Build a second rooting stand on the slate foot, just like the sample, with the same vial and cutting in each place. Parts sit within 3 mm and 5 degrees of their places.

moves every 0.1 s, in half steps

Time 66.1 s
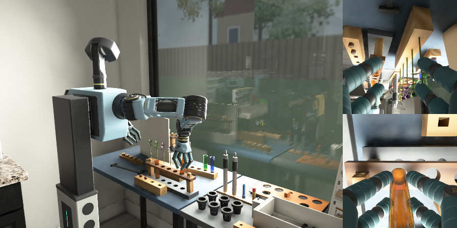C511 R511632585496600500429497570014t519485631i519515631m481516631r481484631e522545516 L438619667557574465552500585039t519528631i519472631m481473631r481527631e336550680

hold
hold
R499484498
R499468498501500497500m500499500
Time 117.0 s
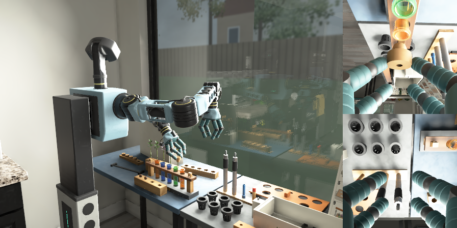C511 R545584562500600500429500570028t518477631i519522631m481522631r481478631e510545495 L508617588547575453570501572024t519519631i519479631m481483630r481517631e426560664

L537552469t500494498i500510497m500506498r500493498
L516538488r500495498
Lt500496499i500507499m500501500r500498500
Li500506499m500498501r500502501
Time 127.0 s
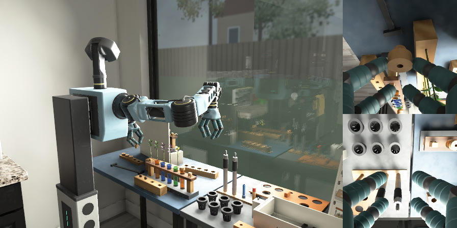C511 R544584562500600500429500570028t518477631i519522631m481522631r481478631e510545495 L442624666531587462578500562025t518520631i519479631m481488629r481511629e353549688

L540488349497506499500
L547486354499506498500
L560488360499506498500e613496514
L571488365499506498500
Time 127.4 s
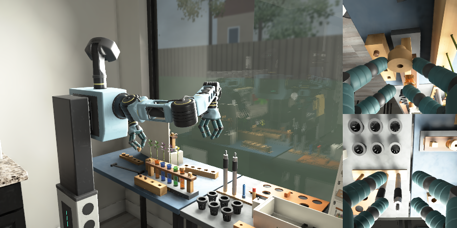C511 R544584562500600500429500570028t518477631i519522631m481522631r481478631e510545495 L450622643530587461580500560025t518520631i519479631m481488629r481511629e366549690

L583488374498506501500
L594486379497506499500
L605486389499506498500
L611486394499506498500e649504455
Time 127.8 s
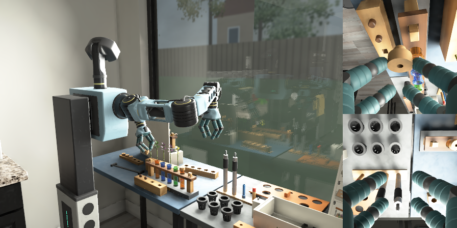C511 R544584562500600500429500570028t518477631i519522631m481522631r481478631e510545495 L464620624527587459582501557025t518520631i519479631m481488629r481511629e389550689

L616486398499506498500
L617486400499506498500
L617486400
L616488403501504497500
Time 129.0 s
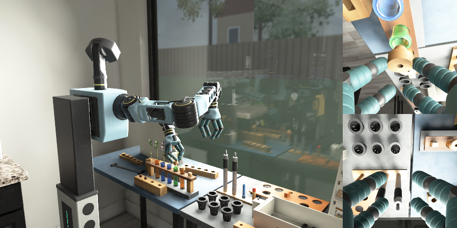C511 R544584562500600500429500570028t518477631i519522631m481522631r481478631e510545495 L504625591525587457586501550025t518520631i519479631m481488629r481511629e430559659

hold
hold
L497504499
L497510499502500499500
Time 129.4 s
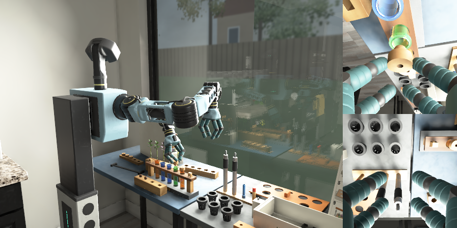C511 R544584562500600500429499570028t518477631i519522631m481522631r481478631e510546495 L504625591525587457586501550025t518520631i519479631m481488629r481511629e430559659

L497518499
L497522499
L497526499
L498526501
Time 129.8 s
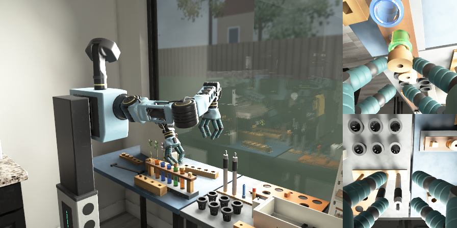C511 R544584562500600500429499570028t518477631i519522631m481522631r481478631e510546495 L504628591525587457586500550025t518520631i519479631m481488629r481511629e430560658

L496518500
L496510500
hold
hold
Lt500496499i500506499
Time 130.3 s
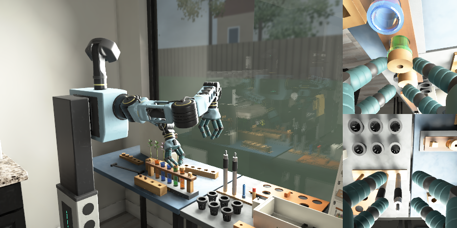C511 R544584562500600500429499570028t518477631i519522631m481522631r481478631e510545495 L504631591525587457586500550025t518520631i519479631m481488629r481511629e430562658

Lt500499500i500502500
Lt500501500i500499500m500499500r500501500
Lt500503500i500497500m500497500r500504500
Lt500505500i500495500m500495500r500505500
hold
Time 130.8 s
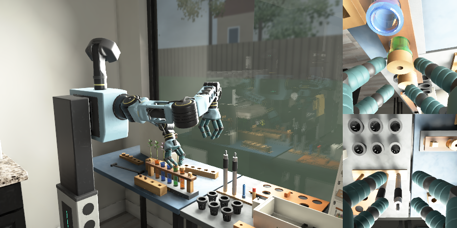C511 R544584562500600500429499570028t518477631i519522631m481522631r481478631e510546495 L504631591525587457586500550033t518525631i519476631m481484629r481515629e430562658

Lt500501500i500499500m500492501r500509501
Lm500492502r500509502
L497496499t500502500i500498500m500491502r500510502
L497484499
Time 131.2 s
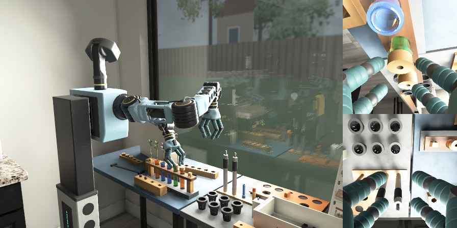C511 R544584562500600500429499570028t518477631i519522631m481522631r481478631e510546495 L504631591525587457586500550036t518526631i519474631m481476631r481524631e430562658

L494470502
L483446511m500498500r500502500
L467434523
L440446547m500499500r500501500
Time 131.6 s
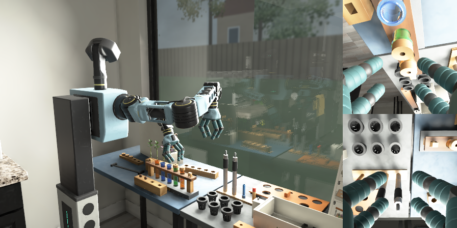C511 R545584562500600500429499570028t518477631i519522631m481522631r481478631e510546495 L501623593525587457586500551038t518527631i519473631m481473631r481527631e429558661

L414474569
L393500585498502501500
L384514593e400486589
L380522595e394492579
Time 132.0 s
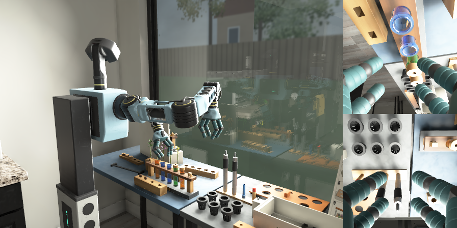C511 R544584562500600500429499570028t518477631i519522631m481522631r481478631e510545495 L486622606526587457586499550038t518527631i519473631m481473631r481527631e416554675

L377524594
L377524594501502502500
L377524594
L381526597
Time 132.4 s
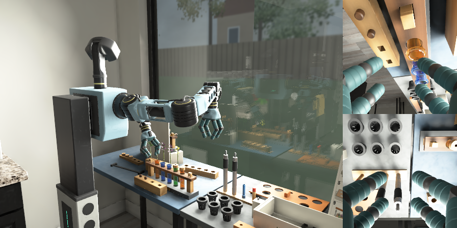C511 R544584562499600500429499570028t518477631i519522631m481522631r481478631e510545495 L467626621526587457587499550038t518527631i519473631m481473631r481527631e397553686

L383526600499502503500
L389526606
L396526613
L408526620
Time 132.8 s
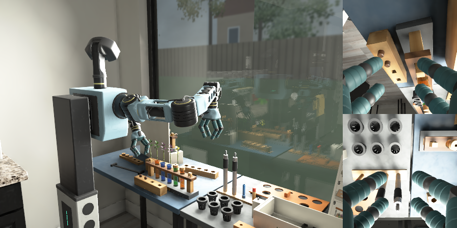C511 R544584562500600500429499570028t518477631i519522631m481522631r481478631e510545495 L452629636525587457587500550038t518527631i519473631m481473631r481527631e374553690

L418526628501502502500
L431526634
L439526638500504500500e436498489
L446526643e459500491
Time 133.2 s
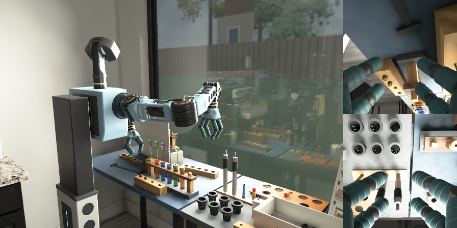C511 R544584562500600500429499570028t518477631i519522631m481522631r481478631e510545495 L441634657524587457587500549038t518527631i519473631m481473631r481527631e358553689

L451526647e472498494
L453524646
L454524645
L454524645
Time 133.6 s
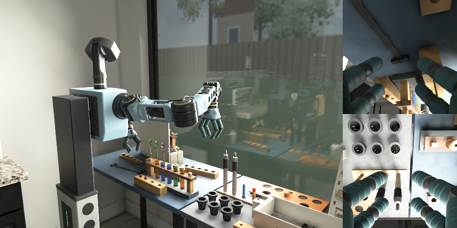C511 R544584562500600500429499570028t518477631i519522631m481522631r481478631e510545495 L433638680524586456588500548038t518527631i519473631m481473631r481527631e354554688

L456526644
L457532641
L460542632503502501500
L469556600
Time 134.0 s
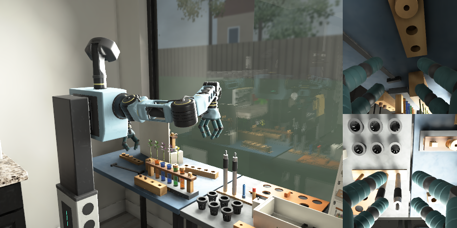C511 R544584562500600500429500570028t518477631i519522631m481522631r481478631e510545495 L426643705524586455588500547038t518527631i519473631m481473631r481527631e359557688

L480566565
L489554531
hold
L497514502
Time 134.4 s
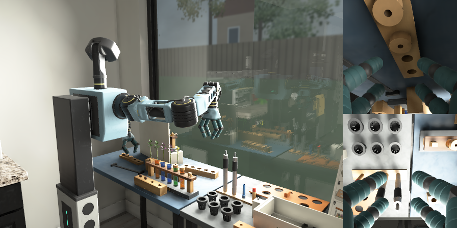C511 R544584562500600500429500570028t518477631i519522631m481522631r481478631e510545495 L424651711524586456588500547038t518527631i519473631m481473631r481527631e366563688

hold
hold
hold
L499512498
L501526497
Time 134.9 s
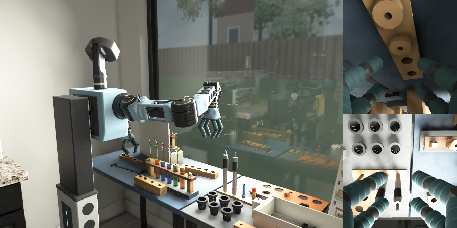C511 R544584562500600500429500570028t518477631i519522631m481522631r481478631e510545495 L424652711524587456588500547038t518527631i519473631m481473631r481527631e366563688

L501538497
L501540497
L499530498
hold
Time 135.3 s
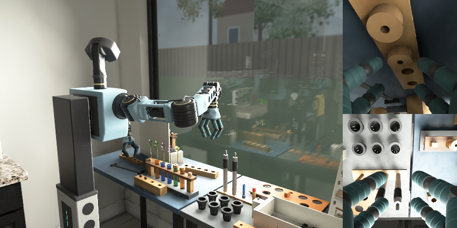C511 R544584562500600500429500570028t518477631i519522631m481522631r481478631e510545495 L424658711523587456588500547038t518527631i519473631m481473631r481527631e369567687

hold
Lt500495500i500505500m500505500r500495500
hold
Li500505500r500495500
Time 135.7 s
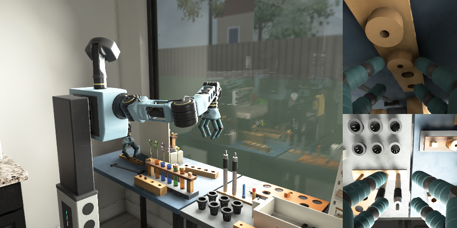C511 R544584562500600500429500570028t518477631i519522631m481522631r481478631e510545495 L424659711523587456588500547034t518525631i519475631m481475631r481525631e370567687

Lt500496500i500505500m500504500r500495500
Lt500498500i500502500m500502500r500498500
Lt500497500i500505499m500505499r500495499
Lt500497499i500507498m500506498r500494498
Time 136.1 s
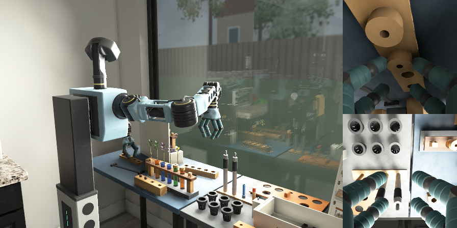C511 R544584562500600500429500570028t518477631i519522631m481522631r481478631e510545495 L424659711523587456588500547026t518521631i519478631m481479631r481521631e370567687

Lt500498499i500505499m500503499r500496499
Lt500497499i500504499m500503499r500497499
hold
Lm500501500
hold
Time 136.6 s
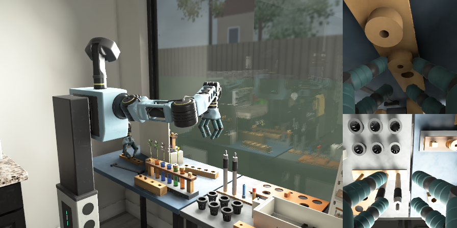C511 R544584562500600500429500570028t518477631i519522631m481522631r481478631e510545495 L424659711523587456588500547024t518520630i519480631m481484629r481515629e370567687

hold
L499482498
L500460496
L503432482
L507414462
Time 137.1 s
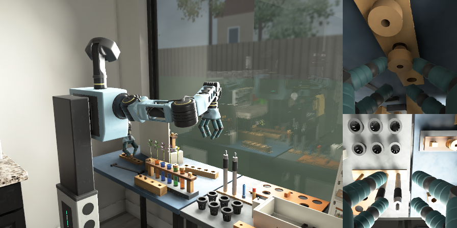C511 R544584562500600500429500570028t518477631i519522631m481522631r481478631e510545495 L425655710523587456588500547024t518520630i519480631m481484629r481515629e367564688

L514418425i500505499m500501500r500499500e437442502
L523432391498498501500t500496500i500506499m500502500r500498500e445450499
L529450366t500495499i500507498m500503499r500497499
L531460355t500494499i500508498m500504499r500497499
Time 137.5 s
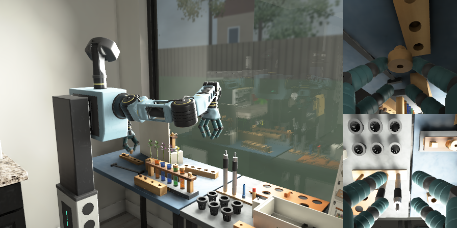C511 R544584562500600500429500570028t518477631i519522631m481522631r481478631e510545495 L428643696524587457588500548023t518520631i519480631m481485629r481514629e357556688

L532464352497500499500i500509497r500497499
L532466349
L532466349r500499500
L535468350t500496499i500507498m500499501r500501501
